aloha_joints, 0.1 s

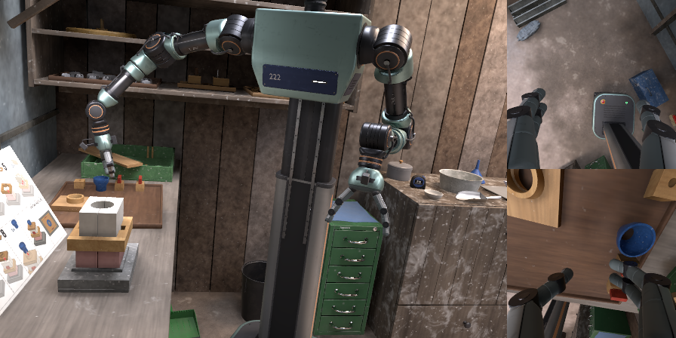R joints -51 76 61 115 -54 85, 132 -684 901, -12 19 -97, -68 -73 -5, 52, tips 0 -35 145, 12 34 147, -12 34 147. L joints -41 8 142 4 -84 97, 270 250 977, 30 0 -95, 0 -100 0, 126, tips 0 75 145, 12 -74 147, -12 -74 147. Torso joints 880. Base. Camera 1341 369 1377, -90 -36 -26, -39 91 10
[-0.710, 0.147, 2.481, 0.078, -1.462, 1.688, 1.00, 0.000, 0.075, 0.145, 0.012, -0.074, 0.147, -0.012, -0.074, 0.147, -0.890, 1.335, 1.056, 2.012, -0.946, 1.481, 0.41, 0.000, -0.035, 0.145, 0.012, 0.034, 0.147, -0.012, 0.034, 0.147, 0.880, 0.000, 0.000, 0.000]

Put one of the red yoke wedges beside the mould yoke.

[-0.710, 0.148, 2.481, 0.078, -1.462, 1.689, 1.00, 0.000, 0.075, 0.145, 0.012, -0.074, 0.147, -0.012, -0.074, 0.147, -0.921, 1.291, 0.928, 2.087, -0.972, 1.313, 0.41, 0.000, -0.036, 0.145, 0.012, 0.034, 0.147, -0.012, 0.034, 0.147, 0.880, 0.000, 0.000, 0.000]
